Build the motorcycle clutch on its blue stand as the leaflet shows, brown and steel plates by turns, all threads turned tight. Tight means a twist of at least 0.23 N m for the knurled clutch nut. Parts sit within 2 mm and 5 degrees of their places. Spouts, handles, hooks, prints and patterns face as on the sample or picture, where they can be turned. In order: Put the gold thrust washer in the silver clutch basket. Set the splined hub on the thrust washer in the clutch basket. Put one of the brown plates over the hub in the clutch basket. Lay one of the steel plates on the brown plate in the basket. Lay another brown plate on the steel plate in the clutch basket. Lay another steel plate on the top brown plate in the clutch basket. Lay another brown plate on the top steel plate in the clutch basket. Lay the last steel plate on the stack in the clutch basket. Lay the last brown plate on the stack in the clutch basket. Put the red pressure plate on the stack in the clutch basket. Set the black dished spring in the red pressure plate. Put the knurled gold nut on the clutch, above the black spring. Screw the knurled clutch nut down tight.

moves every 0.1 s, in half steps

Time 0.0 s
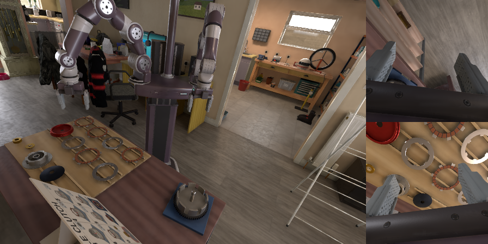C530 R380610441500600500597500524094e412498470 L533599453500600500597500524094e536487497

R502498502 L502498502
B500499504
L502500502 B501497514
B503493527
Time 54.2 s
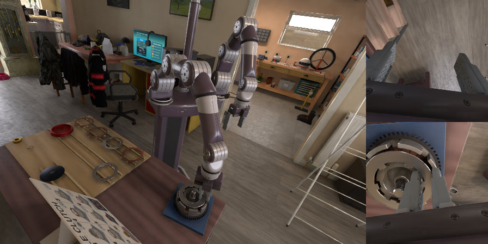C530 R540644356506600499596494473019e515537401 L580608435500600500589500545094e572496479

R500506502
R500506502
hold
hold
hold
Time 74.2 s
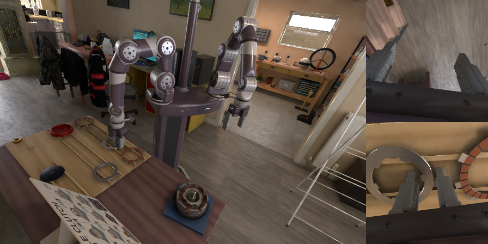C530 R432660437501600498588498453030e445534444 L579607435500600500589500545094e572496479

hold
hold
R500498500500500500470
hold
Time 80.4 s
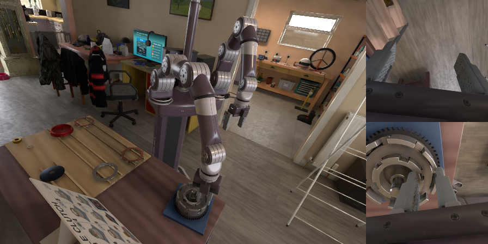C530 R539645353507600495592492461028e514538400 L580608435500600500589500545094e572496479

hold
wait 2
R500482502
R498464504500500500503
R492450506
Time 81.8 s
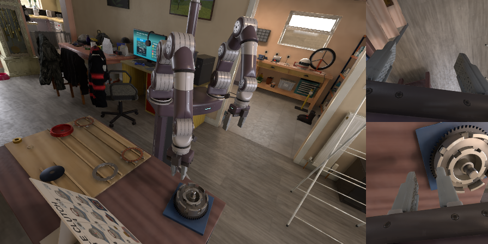C530 R510635374506600495590492457031e499518410 L579608435500600500589500545094e572496479

R411506563502506506500
R411506563500508506500
R411506563502508504500
R412506565502508504500
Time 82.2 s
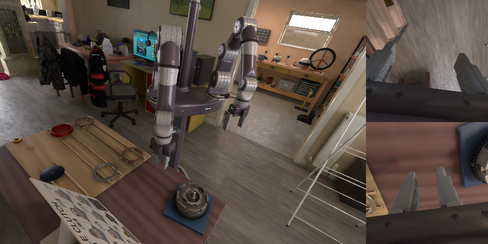C530 R492637388504600496587495452031e489515414 L579608435500600500589500545094e572496479

R412506565502508504500
R413506563502508504500
R413506561502508502500
R417506559502508502500
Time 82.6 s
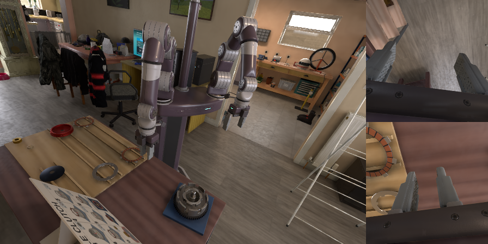C530 R474638401503600496584496447031e477514420 L579608435500600500589500545094e572496479

R423506558502508502500
R429506554502506502500
R433506552504506504500
R435506550504506504500
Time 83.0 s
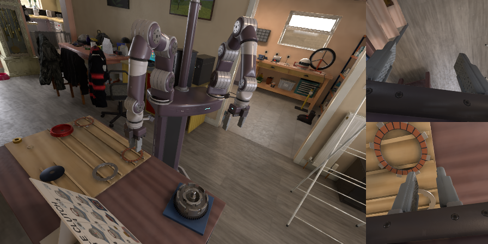C530 R459639412502600498582497443031e467514428 L579607435500600500589500545094e572496479

R436508546502506502500
R436506546500506502500
R439506548502506502500
R439506548502506502500
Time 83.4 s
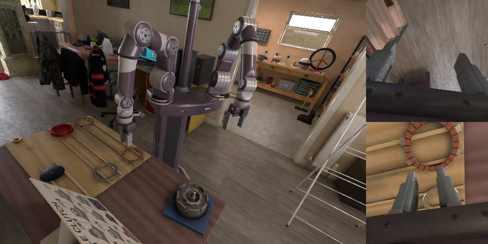C530 R446640421502600498579497439031e458515434 L579607435500600500589500545094e572496479

R437506548502506502500
R435504548502506502500
R433506550500508502500
R429506552500508502500
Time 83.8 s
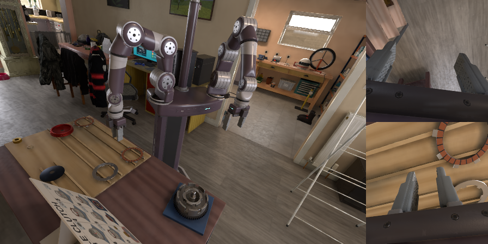C530 R432642432502600498576497435031e449517441 L579607435500600500589500545094e572496479

R425506554502506502500
R421506559502506502500
R415506561500508502500
R411506563500508502500
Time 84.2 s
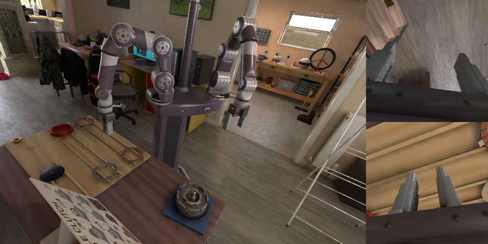C530 R414643444502600497572496431031e439520450 L579607435500600500589500545094e572496479

R412506565502508502500
R412506565502506504500
R413504563502506504500
R413504563504506502500
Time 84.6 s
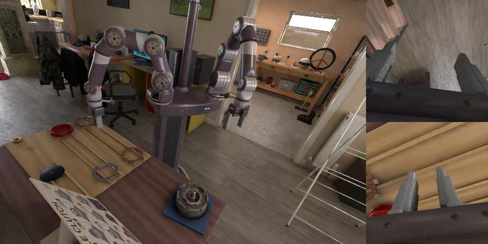C530 R396644458501600498569497428031e430525459 L579607435500600500589500545094e572496479

R411506563504506502500
R411510563504506504500
R415514563
R427520554502502502500
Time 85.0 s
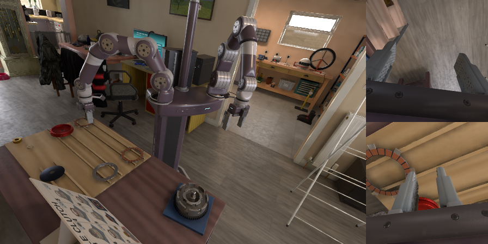C530 R378647471501600499567499425031e421534466 L579607435500600500589500545094e572496479

R442524543502502502500
R467528524
R488526509
R498514502
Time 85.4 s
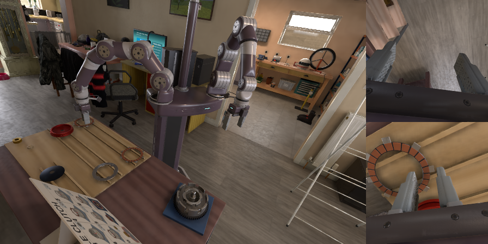C530 R372653475501600500566499425031e416542470 L579607436500600500589500545094e572496479

R500504500
hold
hold
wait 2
R504496498
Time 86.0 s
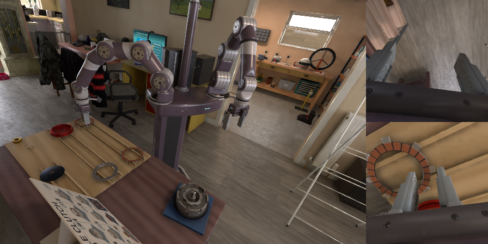C530 R371653475500600500566500425031e415542470 L579607436500600500589500545094e572496479

hold
hold
hold
R502508500
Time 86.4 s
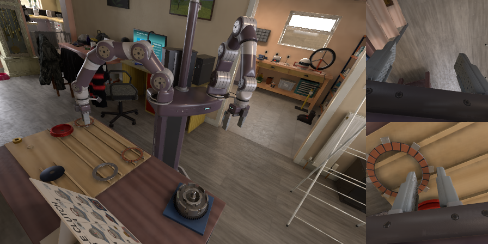C530 R372653475500600500566500425031e416542470 L579607436500600500589500545094e572496479

R502518500
R502522500
R502522500
R502518500498500502500
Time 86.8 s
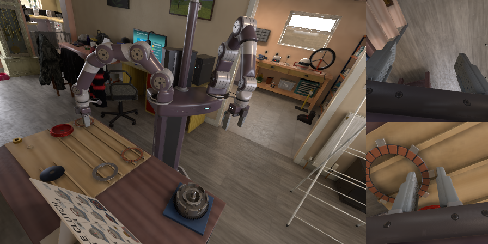C530 R372658475500600500566500425031e414546470 L579607435500600500589500545094e572496479

R502512500
hold
hold
R502498500500500500469
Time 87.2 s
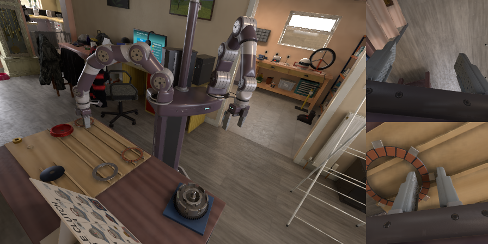C530 R372660475499600499566500425031e414547470 L579607436500600500589500545094e572496479

hold
hold
hold
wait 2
R502482500
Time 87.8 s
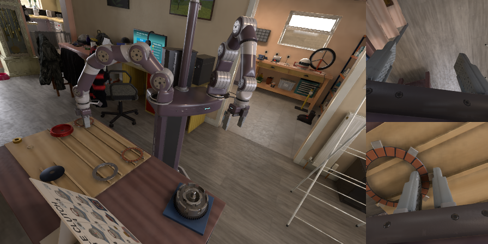C530 R372660475500600499566500425021e414547470 L579607436500600500589500545094e572496479

R504464500
R508442496
R517428489
R538432472502498500500
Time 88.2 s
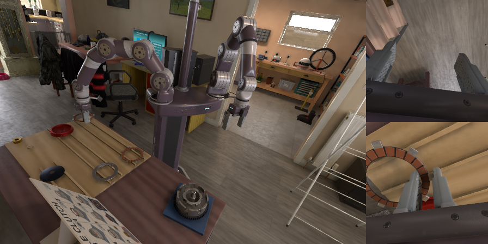C530 R373649474499600499566500425021e418538469 L579607436500600500589500545094e572496479

R564448456500496498500e545442473
R579468445498496498500e550454469
R587484441498496498500
R589490439498494498500
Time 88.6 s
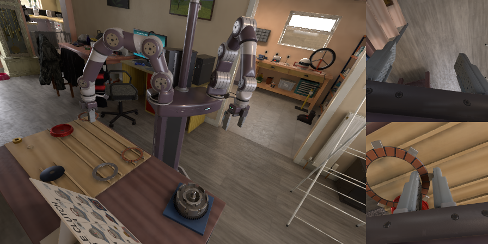C530 R388641463499600499568500427021e428527463 L579607435500600499589500545094e572496479

R589494439496494498500
R589494439498494498500
R591494439498494498500
R591494437498492498500
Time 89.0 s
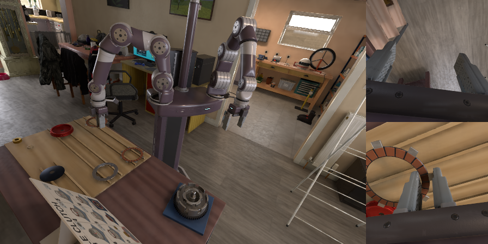C530 R407640450499600498572499430021e437520455 L579607435500600500589500545094e571496479

R591494439498492498500
R589494441500492498500
R585496443500492498500
R579496445498492498500
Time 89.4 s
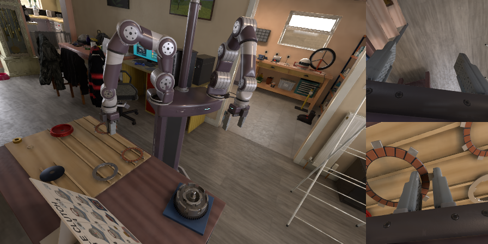C530 R425639436500600499576500435021e447516446 L579607435500600500589500545094e571496479

R575494450498494498500
R571494452498494498500
R568496454498494496500
R566496456500494496500
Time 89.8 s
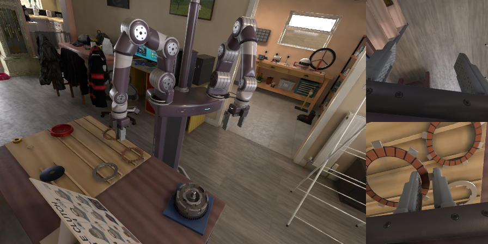C530 R440638426500600498579499438021e455514439 L579607435500600500589500545094e571496479

R564496456500494498500
R564494456500494498500
R562494458500494498500
R562494458500494498500
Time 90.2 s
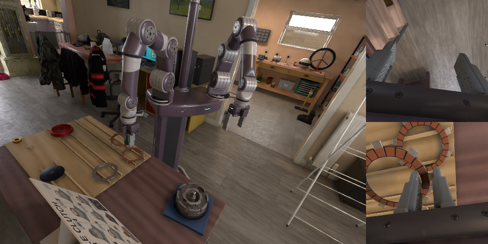C530 R453638416501600499581499442021e462513431 L579607435500600500589500545094e571496479

R564496456498494498500
R566494454498494498500
R569494452500494498500
R573494450500494498500
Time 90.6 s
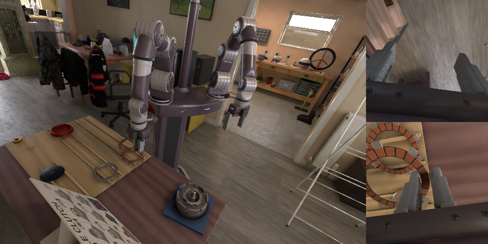C530 R467637406501600499584499446021e472513425 L579607435500600500589500545094e571496479

R575494448500494498500
R581494445500492498500
R587494441500492498500
R589494439500492498500
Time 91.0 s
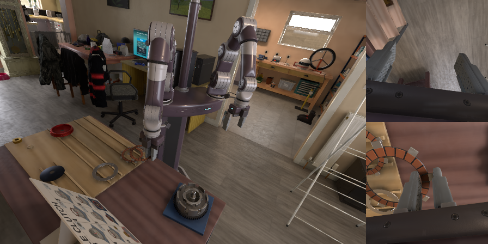C530 R483636394501600500587499450021e483514419 L579607435500600500589500545094e571496479

R589494439500492498500
R589494439500494498500
R591494441498494500500
R591494441498494500500
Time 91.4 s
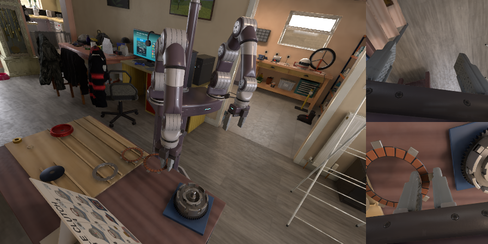C530 R502635381501600500589500455021e495517413 L579608435500600500589500545094e571496479

R589496439498494500500
R589498439498494500500
R589498441498494500500
R589498439
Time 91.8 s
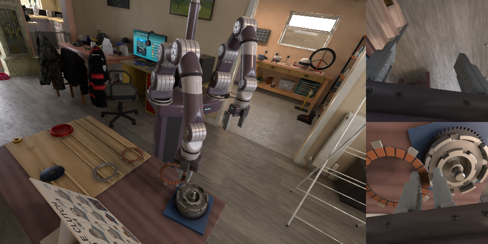C530 R521635367499600500591501459021e505524408 L579608435500600500589500545094e571496479

R587500441498498498500
R581506445498498498500
R571514452
R548530467
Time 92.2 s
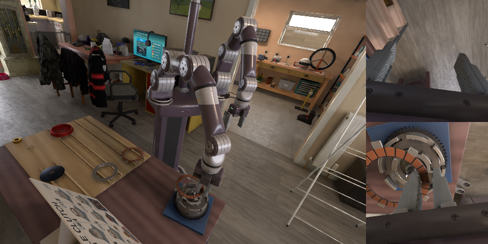C530 R538636355500600500592500460021e514534403 L580608435500600500589500545094e571496479

R523540485
R510536495
R502524500
R500510502
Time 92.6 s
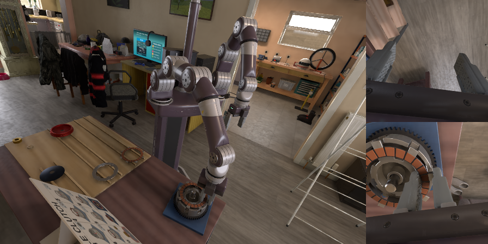C530 R541644352500600499592500460021e517542400 L579607435500600500589500545094e571496479

hold
hold
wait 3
R498498504
hold
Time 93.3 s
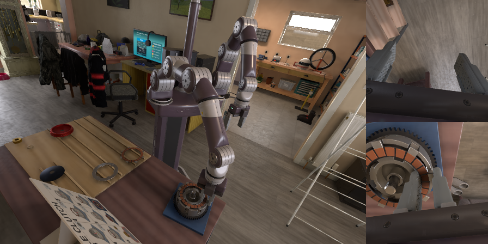C530 R541644352500600499592499460021e517542400 L580608435500600500589500545094e571496479

R498498502
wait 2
R498500502
R498502502
R500504502
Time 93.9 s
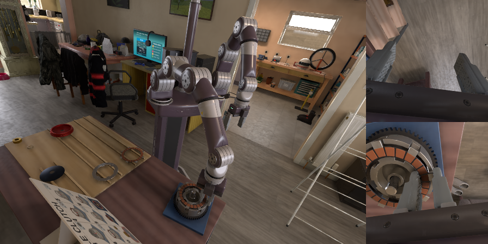C530 R541645353500600499592500460021e517542400 L580608435500600500589500545094e571496479

R500504502
hold
hold
hold
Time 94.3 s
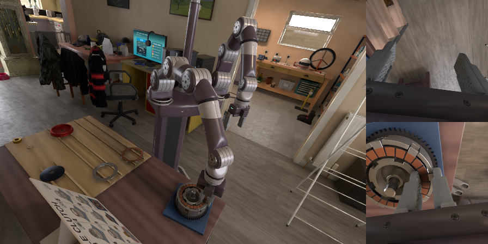C530 R541646353500600499592499460021e517543400 L580608435500600500589500545094e571496479

R498498502500500500510
R498498502500500500509
hold
R500498502
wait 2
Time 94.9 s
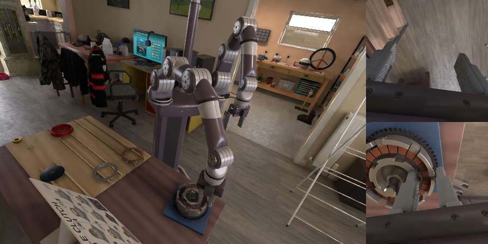C530 R541646353500600499592500460030e517543400 L580608435500600500589500545094e571496479

R500482502
R498464502
R494452504
R486450507
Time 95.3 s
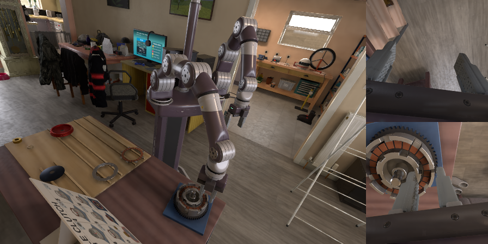C530 R540638353500600499592499460030e516538401 L580608435500600500589500545094e571496479

R465462512
R439482519
R417498527502500502500
R406506531
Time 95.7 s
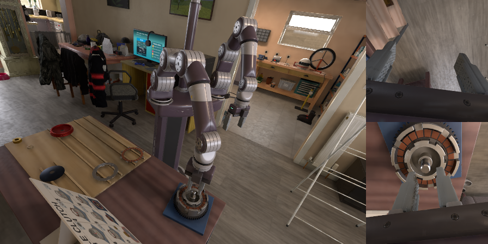C530 R526635357500600499592500460030e509530404 L580608435500600500589500545094e571496479

R402510534
R402512534
R402512534
R400512534
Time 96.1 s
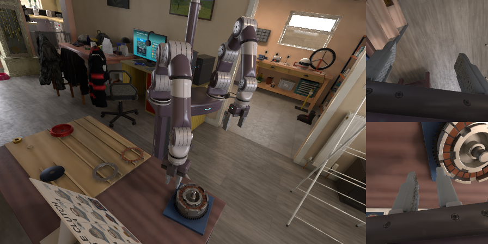C530 R505638365500600500592500460030e498525405 L579608435500600500589500545094e571496479

R400512534500500500500
R402512534
R400512534502500500500
R400512534
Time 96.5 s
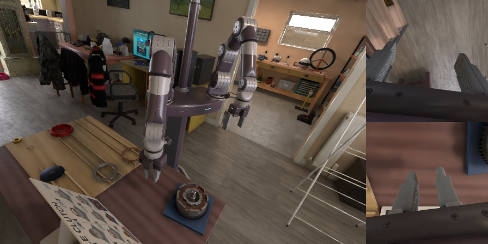C530 R483641372502600500592498460030e485523406 L579607435500600500589500545094e572496479

R402512534
R402510532
R400512534
R400514534
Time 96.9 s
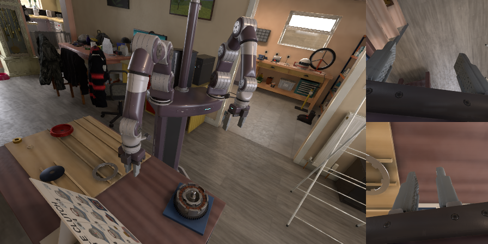C530 R462644379502600500592498460030e471523408 L579608435500600500589500545094e572496479

R402516534
R406520531498500502500
R419526527
R439532521e458532506 Le500498500
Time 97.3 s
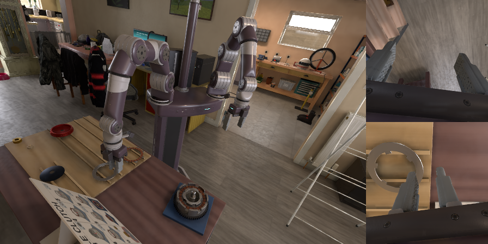C530 R444649385502600499592498460030e457527410 L579607435500600500589500545094e572496479

R465532512
R488526507
R498514502
hold
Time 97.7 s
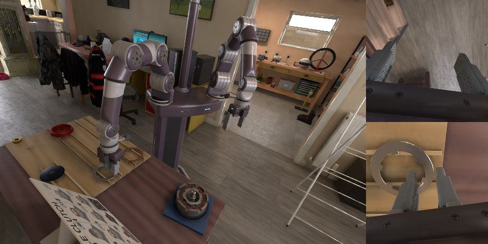C530 R441654386501600499592499460030e454532410 L579607435500600500589500545094e572496479

hold
hold
R502506504
R502516504
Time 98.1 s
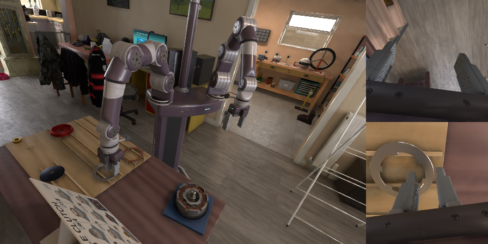C530 R441655386501600499592499460030e454533410 L579607435500600500589500545094e572496479

R502522502
R500522502
R500516502
R500510502
